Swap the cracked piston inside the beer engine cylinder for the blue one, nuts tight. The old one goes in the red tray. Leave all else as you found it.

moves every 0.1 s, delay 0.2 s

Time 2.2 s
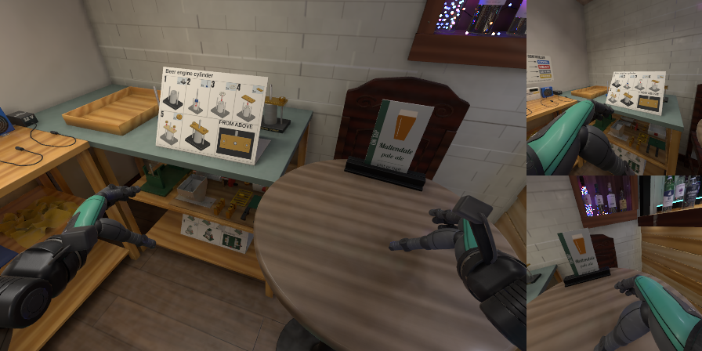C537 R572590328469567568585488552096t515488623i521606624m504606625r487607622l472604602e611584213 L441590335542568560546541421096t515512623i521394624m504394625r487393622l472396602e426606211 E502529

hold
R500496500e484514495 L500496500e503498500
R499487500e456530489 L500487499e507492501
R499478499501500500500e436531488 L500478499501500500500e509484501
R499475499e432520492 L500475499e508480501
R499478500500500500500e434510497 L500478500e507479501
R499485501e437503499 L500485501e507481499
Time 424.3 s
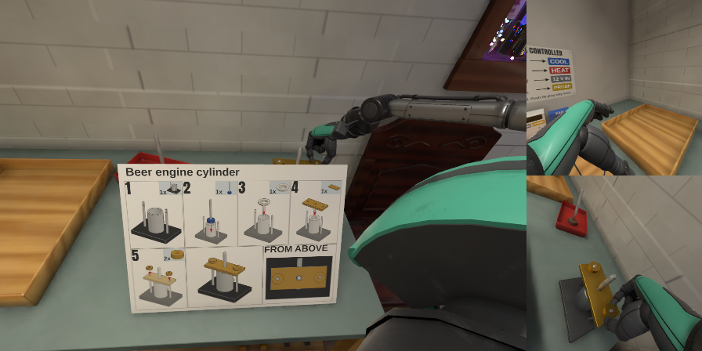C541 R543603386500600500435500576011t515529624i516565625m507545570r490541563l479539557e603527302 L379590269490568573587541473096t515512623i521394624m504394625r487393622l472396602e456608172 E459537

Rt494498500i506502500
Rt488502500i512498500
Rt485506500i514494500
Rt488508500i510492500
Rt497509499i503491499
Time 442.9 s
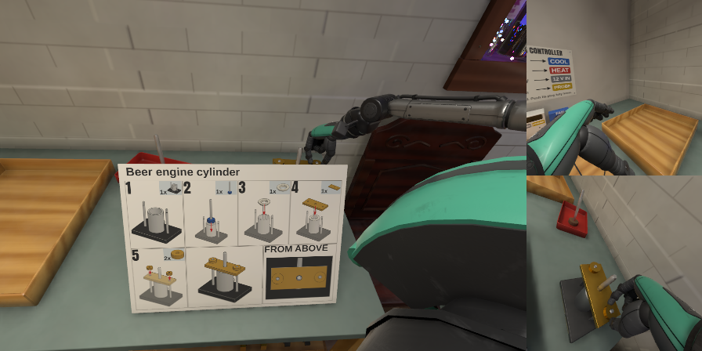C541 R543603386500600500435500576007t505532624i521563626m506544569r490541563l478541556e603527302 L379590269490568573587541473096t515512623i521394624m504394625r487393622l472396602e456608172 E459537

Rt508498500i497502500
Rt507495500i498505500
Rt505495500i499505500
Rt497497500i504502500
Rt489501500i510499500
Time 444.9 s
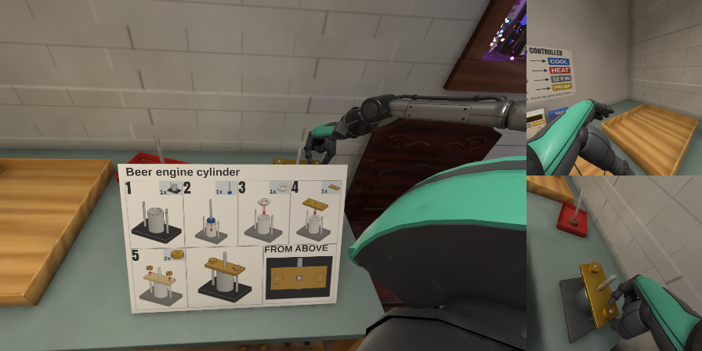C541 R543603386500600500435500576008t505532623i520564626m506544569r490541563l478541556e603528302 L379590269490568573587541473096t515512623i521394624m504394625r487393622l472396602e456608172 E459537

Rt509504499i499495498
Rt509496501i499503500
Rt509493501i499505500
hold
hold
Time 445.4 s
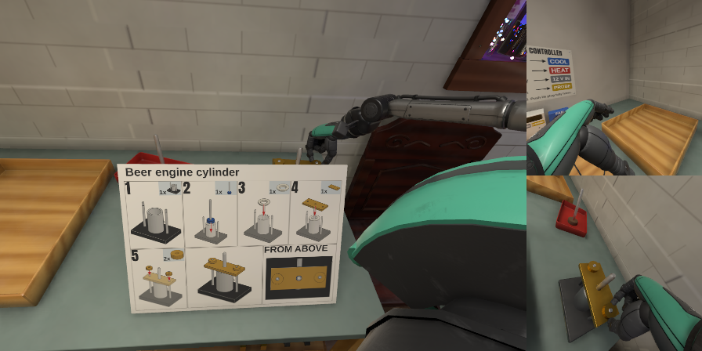C541 R543603386500600500435500576012t511529624i516567625m506544569r490541563l478541556e603528302 L379590269490568573587541473096t515512623i521394624m504394625r487393622l472396602e456608172 E459537

hold
hold
hold
Rt500499500m500499504r500500502l500500501
Rr500499503l501499503
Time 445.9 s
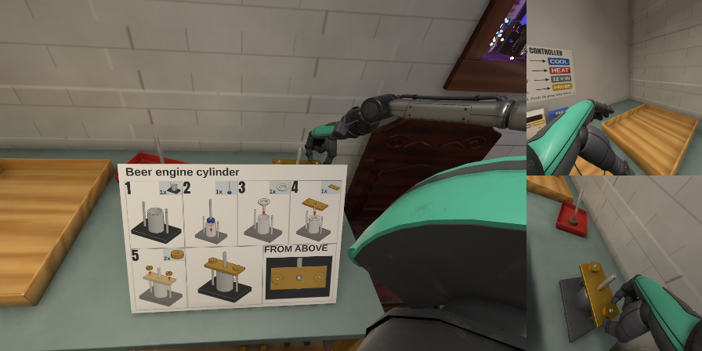C541 R543603386500600500435500576017t515525624i515570626m506544569r490541563l478541556e603527302 L379590269490568573587541473096t515512623i521394624m504394625r487393622l472396602e456608172 E459537

Rm500499504r500500502
Rm500500502r500500502l501499502
hold
hold
hold
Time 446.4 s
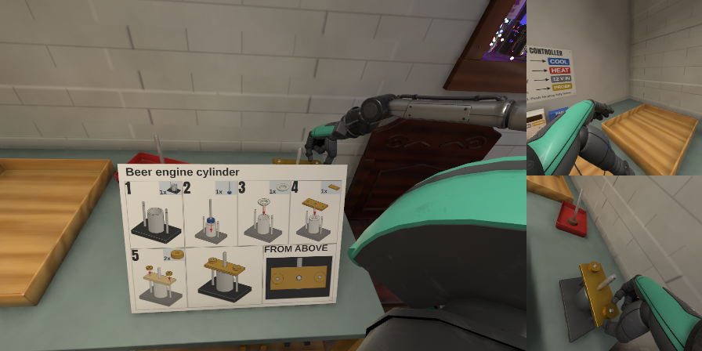C541 R543603386500600500435500576018t515524624i515570626m506543573r490541566l479539559e603527302 L379590269490568573587541473096t515512623i521394624m504394625r487393622l472396602e456608172 E459537

hold
hold
hold
hold
hold
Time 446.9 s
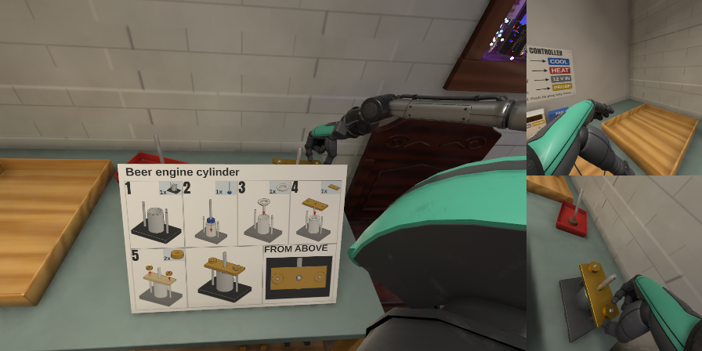C541 R543603386500600500435500576018t515524624i515570626m506543574r490541566l479539560e603527302 L379590269490568573587541473096t515512623i521394624m504394625r487393622l472396602e456608172 E459537

hold
hold
hold
hold
hold
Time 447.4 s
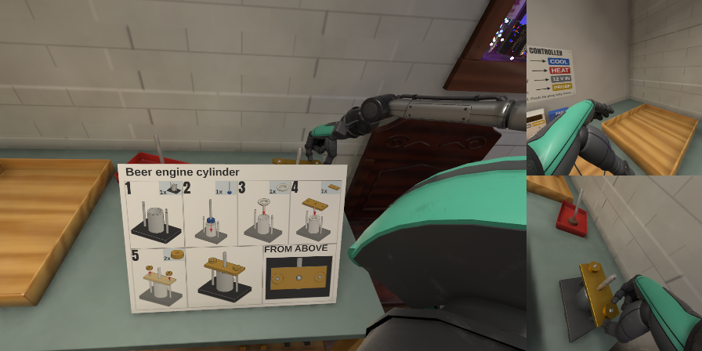C541 R543603386500600500435500576018t515524624i515570626m506543574r490541566l479539560e603527302 L379590269490568573587541473096t515512623i521394624m504394625r487393622l472396602e456608172 E459537

hold
hold
hold
hold
hold
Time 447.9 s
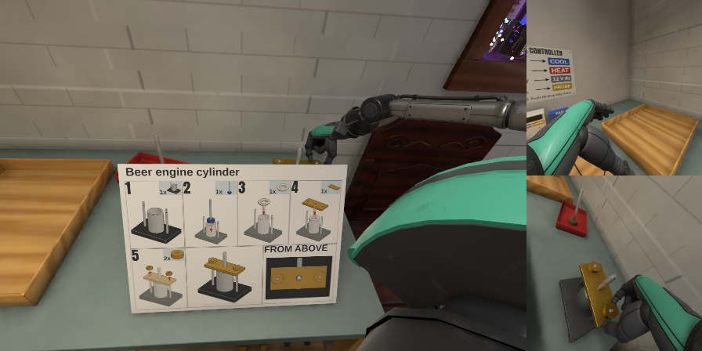C541 R543603386500600500435500576018t515524624i515570626m506543574r490541566l479539560e603527302 L379590269490568573587541473096t515512623i521394624m504394625r487393622l472396602e456608172 E459537

hold
hold
hold
hold
hold
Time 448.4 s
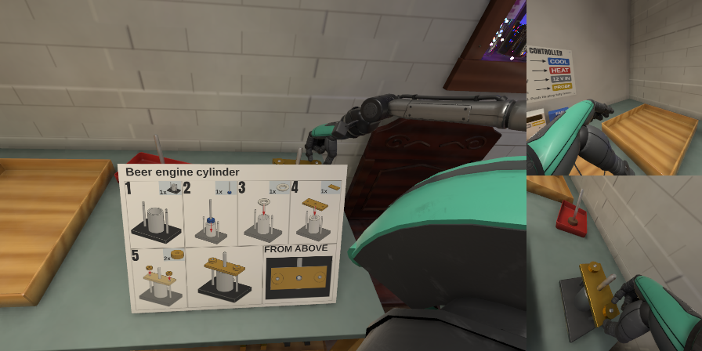C541 R543603386500600500435500576018t515524624i515570626m506543574r490541566l479539560e603527302 L379590269490568573587541473096t515512623i521394624m504394625r487393622l472396602e456608172 E459537

hold
hold
hold
hold
hold
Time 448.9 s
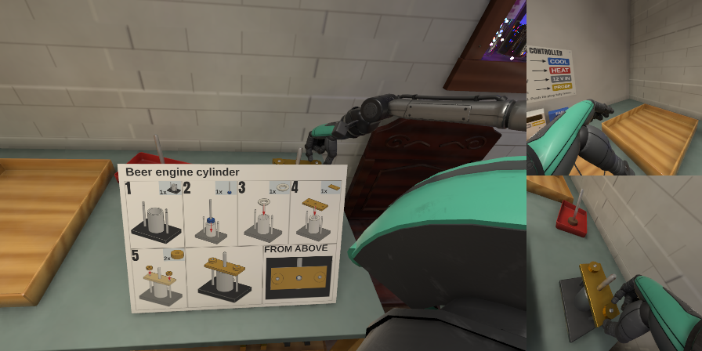C541 R543603386500600500435500576018t515524624i515570626m506543574r490541566l479539560e603527302 L379590269490568573587541473096t515512623i521394624m504394625r487393622l472396602e456608172 E459537

hold
hold
R500488500t500495500i500504500
R500475500
R499461500501500500500
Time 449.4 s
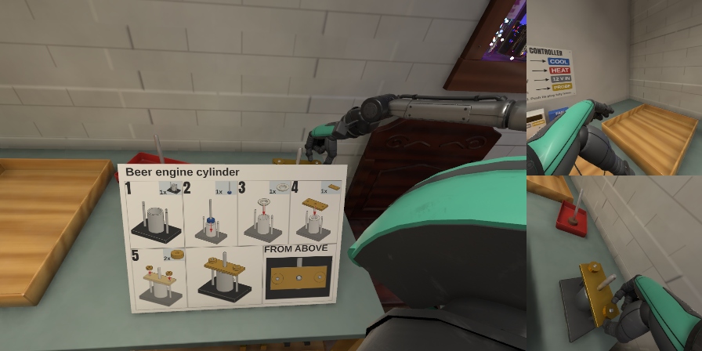C541 R543602386500600500435500576019t515523624i515571626m506543574r490541566l479539560e603527302 L379590269490568573587541473096t515512623i521394624m504394625r487393622l472396602e456608172 E459537

R494455499502500500500
R478463499506500501500
R460478499509500501500
R449491499504500500500
R448500500497500499500
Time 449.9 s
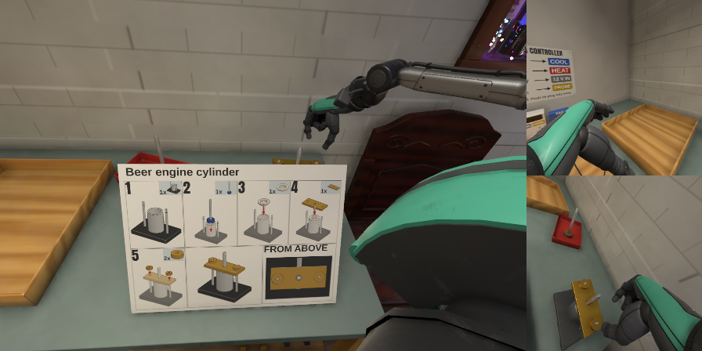C541 R538583391499600506436495576025t515519624i515574626m506543574r490541566l479539560e605523304 L380588275491568573587541473096t515512623i521394624m504394625r487393622l472396602e455606178 E459537

R459513501493500499500
R474523501494500500500
R488526500497500500500
R497523499499500500500
R500513499
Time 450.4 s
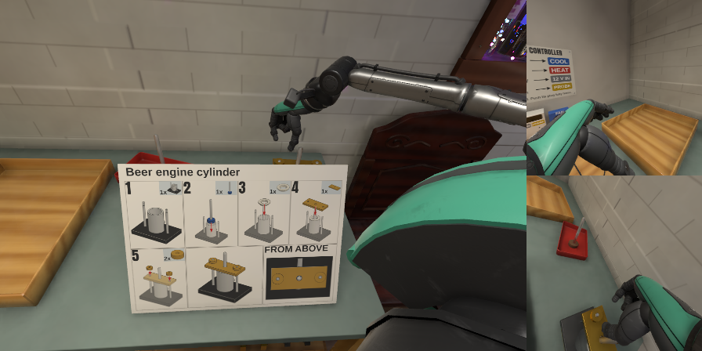C541 R517589385500600501435499576025t515519624i515574626m506543574r490541566l479539560e597532311 L379590269490568573587541473096t515512623i521394624m504394625r487393622l472396602e456608172 E459537

hold
R500500500
hold
hold
hold
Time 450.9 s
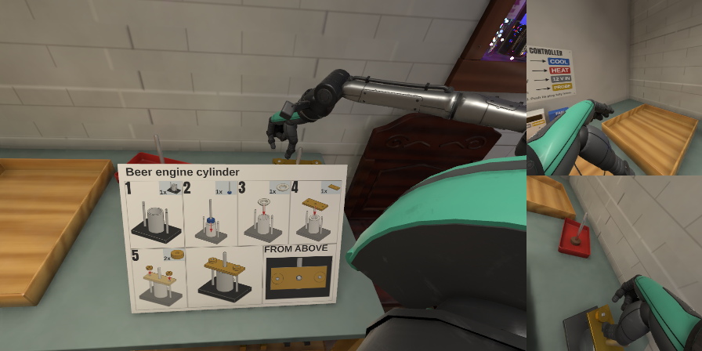C541 R516594385500600500435500576025t515519624i515574626m506543574r490541566l479539560e596534313 L379590269490568573587541473096t515512623i521394624m504394625r487393622l472396602e456608172 E459537

hold
hold
hold
hold
hold
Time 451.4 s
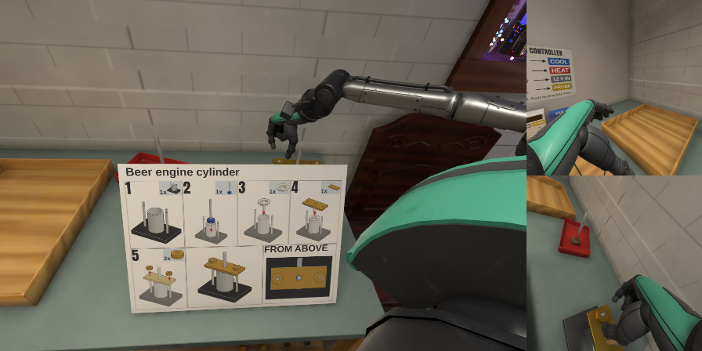C541 R517594385500600500435500576025t515519624i515574626m506543574r490541566l479539560e596534313 L379590269490568573587541473096t515512623i521394624m504394625r487393622l472396602e456608172 E459537

hold
hold
hold
hold
R500510500t500501500i500499500
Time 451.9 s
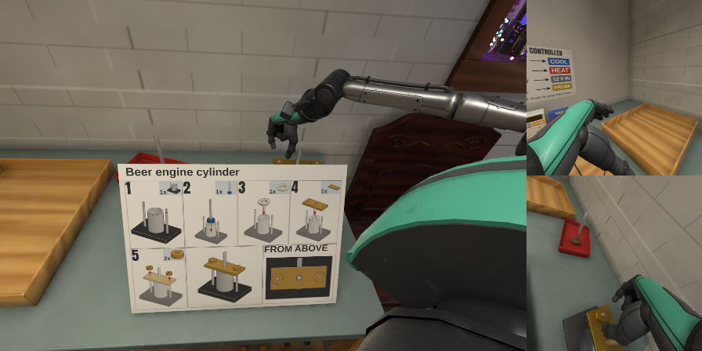C541 R517594385500600500435500576025t515519624i515574626m506543574r490541566l479539560e596534313 L379590269490568573587541473096t515512623i521394624m504394625r487393622l472396602e456608172 E459537

R499520500
R499524500499501500500
R500519500
R500511499
hold
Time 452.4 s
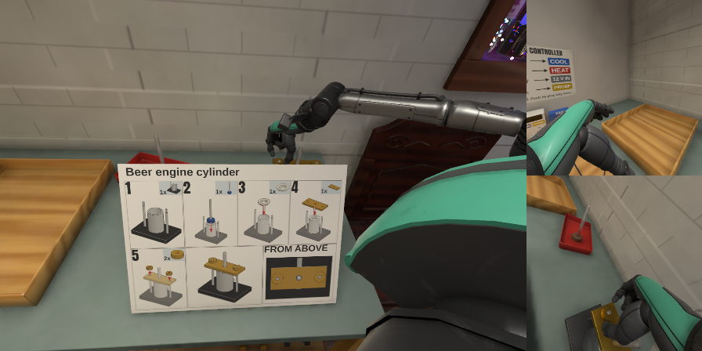C541 R516603385500600499436501577023t515520624i515574626m506543574r490541566l479539560e595536314 L379590269490568573587541473096t515512623i521394624m504394625r487393622l472396602e456608172 E459537

hold
hold
hold
Rt500502500i500498500
Rt500505500i500494500
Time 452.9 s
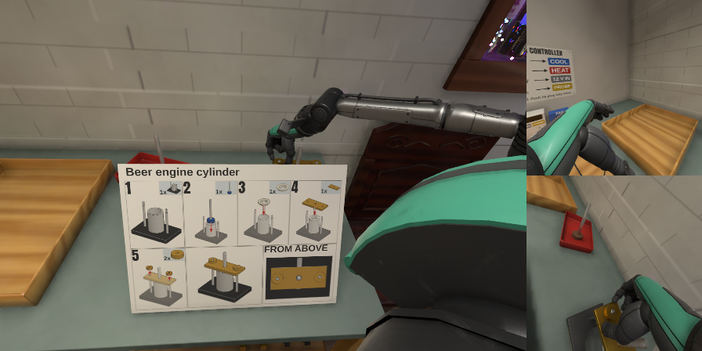C541 R516604385500600500436500577023t515520624i515574626m506543574r490541566l479539560e595536314 L379590269490568573587541473096t515512623i521394624m504394625r487393622l472396602e456608172 E459537

hold
Rt500505500i500494500
Rt500504500i500494500
Rt500504500i500494500
Rt500504500i500499500
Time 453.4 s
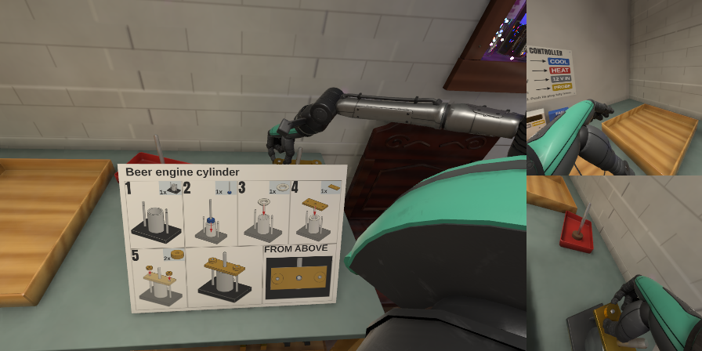C541 R516604385500600500436500577015t515526624i515568626m506543574r490541566l479539560e595536314 L379590269490568573587541473096t515512623i521394624m504394625r487393622l472396602e456608172 E459537

R501500500t500501500i500496499
Rt500505499i501492498r500500499l500500499
Rt500509498i501487497m500500497r500500497l500500497
Rt501511497i502485496
Rm500500497r500500497
Rt500511497m500500497r500500497l501501498
Rm500500497l501501498
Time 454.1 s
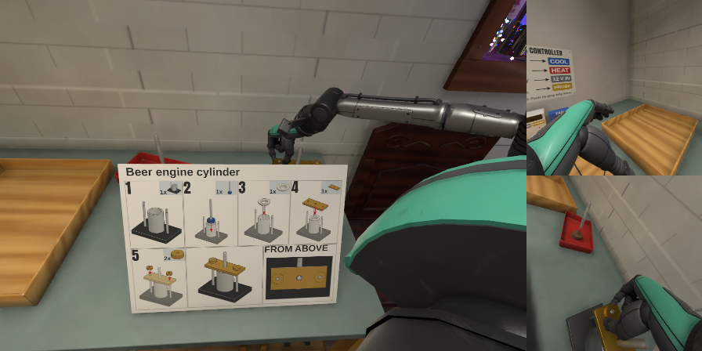C541 R516604385500600500436500576011t516528625i515565626m506544572r490540564l479539557e595536314 L379590269490568573587541473096t515512623i521394624m504394625r487393622l472396602e456608172 E459537

Rm500500497r500500497l501501498
Rm500500497r500500497l500500498
hold
Rm500500497r500501497l500500498
hold
Rm500500497l500501498
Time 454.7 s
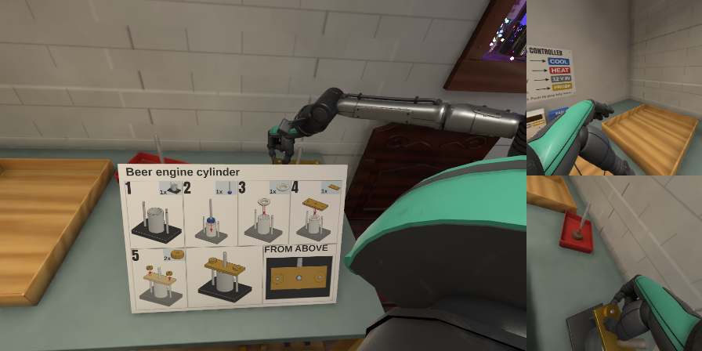C541 R516604385500600500436500577011t516529624i515565626m507544566r491541559l479540553e595536314 L379590269490568573587541473096t515512623i521394624m504394625r487393622l472396602e456608172 E459537

Rm500501498r499501499
hold
hold
Rr500501499l500501499
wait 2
Rt500508498i501492498m500500501r500499501l500499501
Rt500497500i500503500m500500502r500499502l500499502
Rt499495500i501505500m500500503r500499503
Rt494496500i506503500m500500503r500500503l501500502
Rt488500500i512499500l501500502
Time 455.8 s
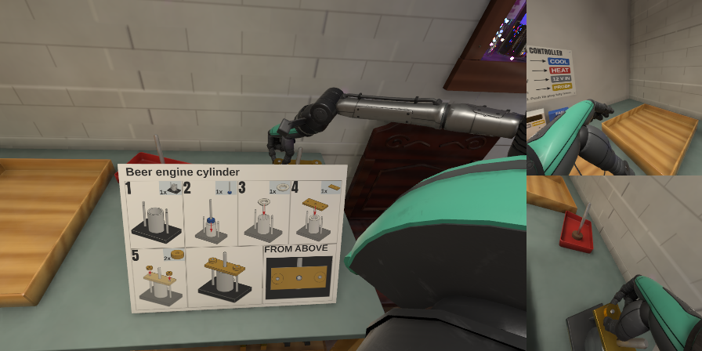C541 R516604385500600500436500577014t516527624i515567626m507545564r490542557l478541552e595536314 L379590269490568573587541473096t515512623i521394624m504394625r487393622l472396602e456608172 E459537

Rt485506500i515494500m500500502r500500502
Rt488508500i511492500l500499502
Rt496510500i504491499m500500502r500500502
Rt504512499i496489498
Rt510513499i493487497
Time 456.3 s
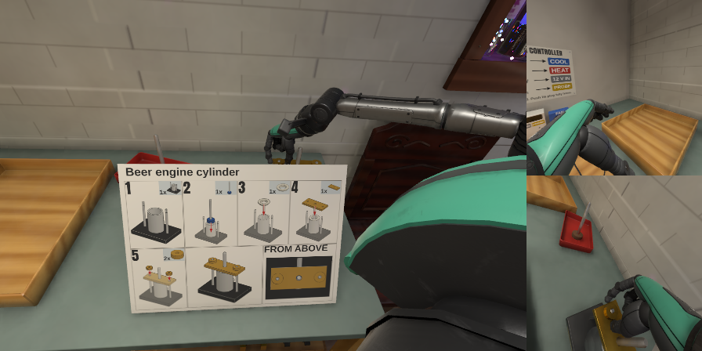C541 R517604385500600499436501577007t499531625i532562626m507544568r490541561l478540555e595536314 L379590269490568573587541473096t515512623i521394624m504394625r487393622l472396602e456608172 E459537

Rt512508499i494491497
Rm500500501
Rt511508499i494492497
Rt512508498i493492497l501500501
Rt513509497i492492496
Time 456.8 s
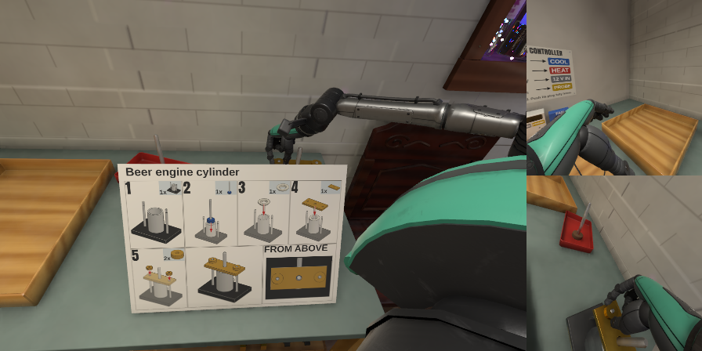C541 R516604385500600500436500576003t502533624i529559626m507544569r490542562l478540555e595536314 L379590269490568573587541473096t515512623i521394624m504394625r487393622l472396602e456608172 E459537

Rt515509497i493492496r500499501
Rt515510497i493491496
Rt516511497
Ri496489497
Rt512498501i497502501
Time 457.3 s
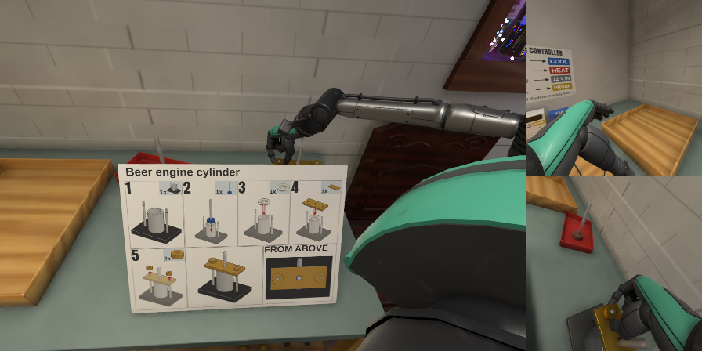C541 R516604385500600499435500576008t505531624i519563626m507545570r490541563l479540556e595536314 L379590269490568573587541473096t515512623i521394624m504394625r487393622l472396602e456608172 E459537

Rt511496501i497505501
Rt509495500i498506500
Rt500497499i502503499
Rt490499499i509500499
Rt484504500i515496500
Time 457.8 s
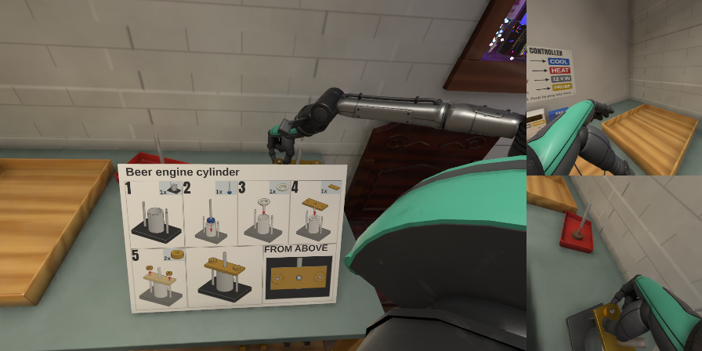C542 R518605386500600500436500576017t517525624i515569626m507545570r490541563l479540556e596537314 L380591270490568573587541473096t515512623i521394624m504394625r487393622l472396602e457610173 E459537

Rt484508500i515493500
Rt491509501i508492500
Rt501511500i499490499
Rt509513499i494487497
Rt511513498i493487496
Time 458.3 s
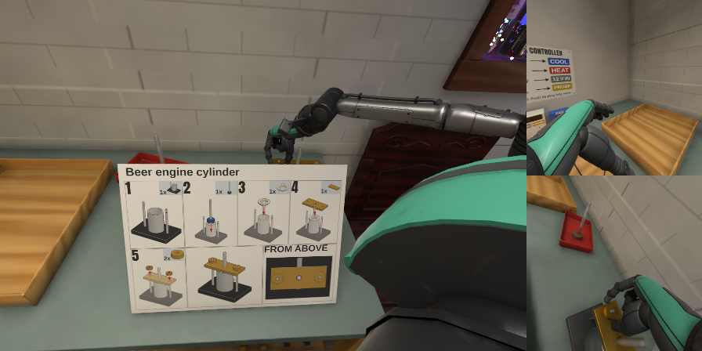C541 R517604385500600500436500577007t499531625i532562626m507545570r490541563l479540556e595536314 L379590269490568573587541473096t515512623i521394624m504394625r487393622l472396602e456608172 E459537

Rt511508499i494491497
Rt511508499i494492497
Rt512508498i494492497
Rt513509498i493492497
Rt514509497i493492496
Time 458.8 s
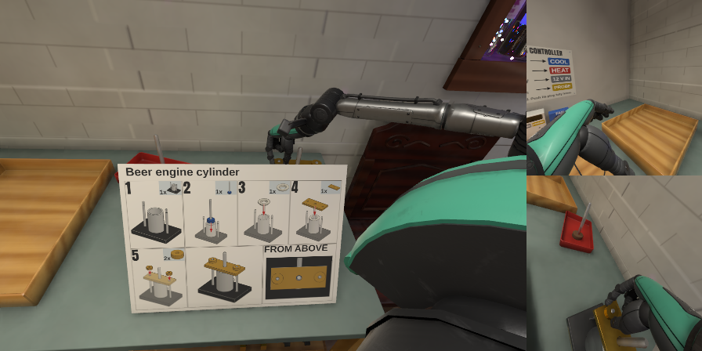C541 R516604385500600499435500576004t502533625i527559626m507545570r490541563l479540556e595536314 L379590269490568573587541473096t515512623i521394624m504394625r487393622l472396602e456608172 E459537

Rt515510497i493491496
Ri494490496
Rt515512497
hold
Rt511508498i499493498
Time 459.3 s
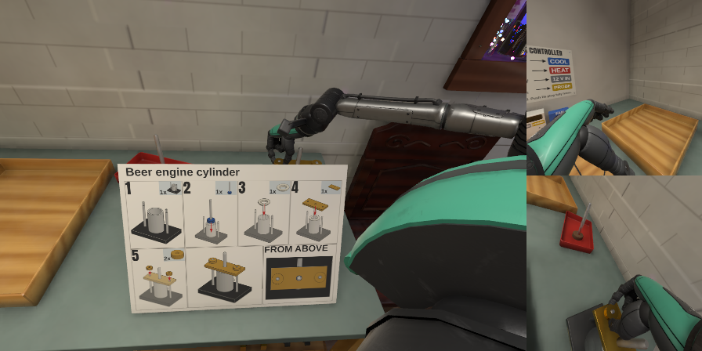C541 R516604385500600499435500576009t506530624i519563626m507545570r490541563l479540556e595536314 L379590269490568573587541473096t515512623i521394624m504394625r487393622l472396602e456608172 E459537

Rt510500500i498502500
Rt510495500i497506500
hold
Rt503497500
Rt499498500i500501500
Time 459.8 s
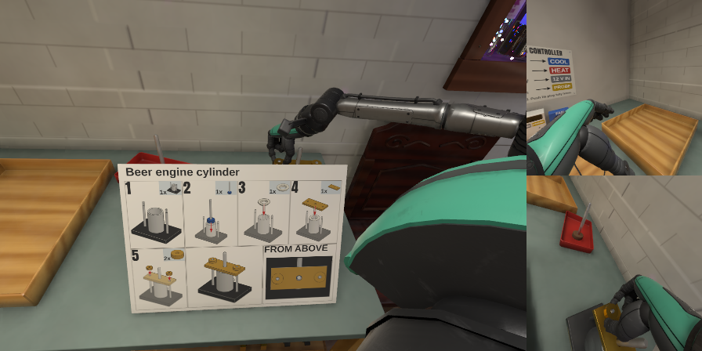C541 R517604385500600500435500576015t516526624i515568626m507545570r490541563l479540556e595536314 L379590269490568573587541473096t515512623i521394624m504394625r487393622l472396602e456608172 E459537

hold
Rt500501500
Rt499500500m500500502r500500501l500500501
Ri500500499r500500502l500499503
hold
R500494500t499495500i500504499m499500502r500500502
R500485500t499490500i500510500
R500473496503500501500
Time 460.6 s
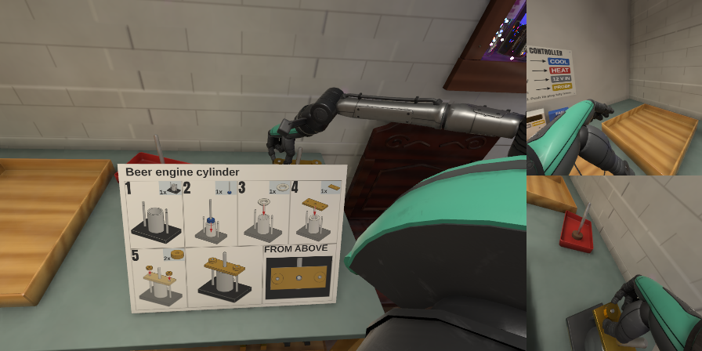C541 R516604385500600500436500577018t516524624i515569625m507544571r490541564l479539559e595536314 L379590269490568573587541473096t515512623i521394624m504394625r487393622l472396602e456608172 E459537

R502462490505500501500t500494500m500499501r500500501
R504457482508500502500
R506457475512500503500m500499501e520477469
R506459471514500503500
R506461470514500503500
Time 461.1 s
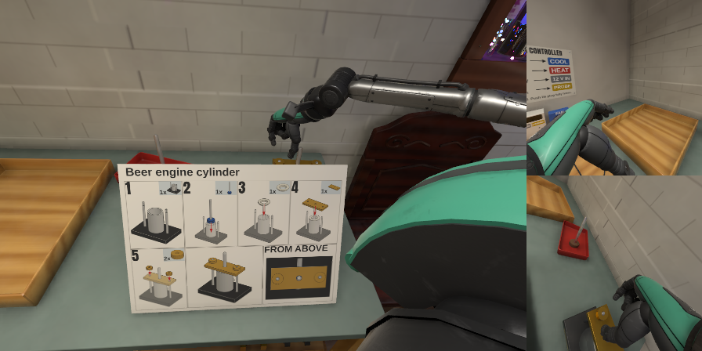C541 R517589381498600507436494576032t515515624i515579625m506544574r490540566l479539559e599529308 L379590269490568573587541473096t515512623i521394624m504394625r487393622l472396602e456608172 E459537

R505468474511500502500
R504476482508500502500
R502486490505499501500
hold
hold
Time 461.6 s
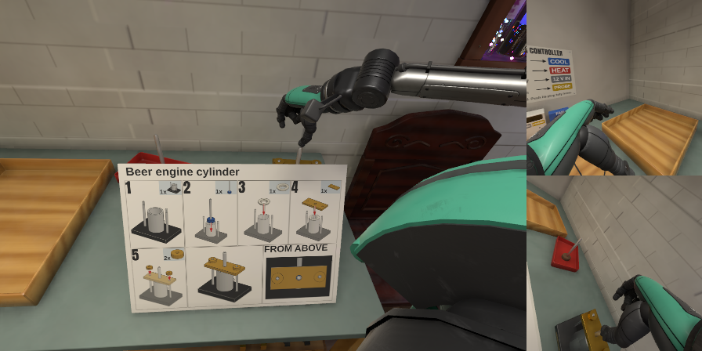C542 R521572370494596529437474573032t515514624i515579625m506543574r490540566l479539559e609521291 L380591270490568573587541473096t515512623i521394624m504394625r487393622l472396602e457610173 E459537

R500500500
hold
hold
hold
hold
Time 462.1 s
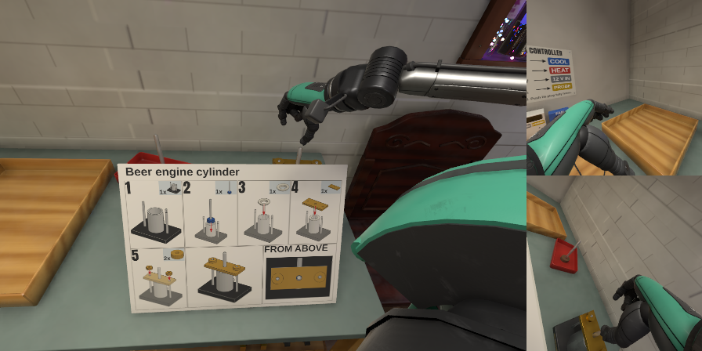C541 R520569368494595530436473572032t515514624i515579625m506543574r490540566l479539559e608519288 L379589269490568573587541473096t515512623i521394624m504394625r487393622l472396602e456608172 E459537

hold
hold
hold
hold
hold
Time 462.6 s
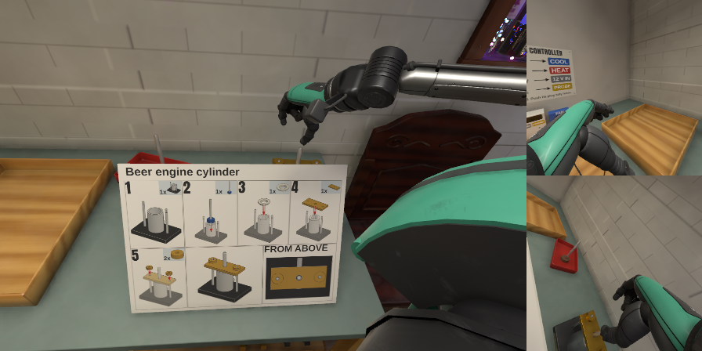C541 R520569368494595530436473572032t515514624i515579625m506543574r490540566l479539559e608519288 L379589269490568573587541473096t515512623i521394624m504394625r487393622l472396602e456608172 E459537

hold
hold
hold
hold
hold
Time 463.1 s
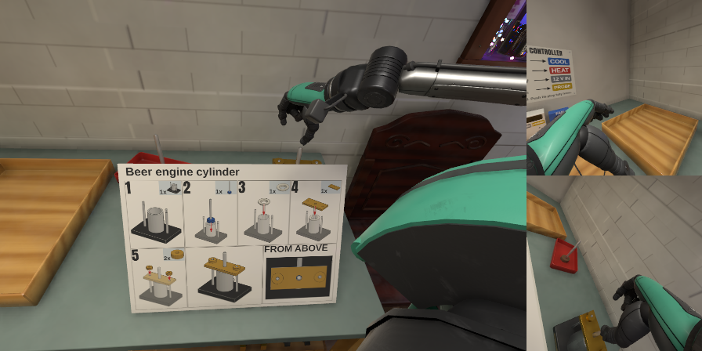C541 R520569368494595530436473572032t515514624i515579625m506543574r490540566l479539559e608519288 L379589269490568573587541473096t515512623i521394624m504394625r487393622l472396602e456608172 E459537

done
